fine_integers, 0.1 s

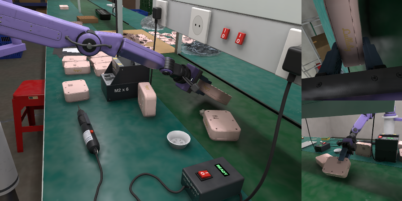R 652 486 74, 54 66 -52, -33 -40 -86, 42. Camera 755 -351 441, -32 82 -47, 92 39 4
65246,48627,7437,-20177,7178,-4095,4166

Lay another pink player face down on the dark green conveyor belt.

65804,49453,6156,-20149,7180,-4124,3776
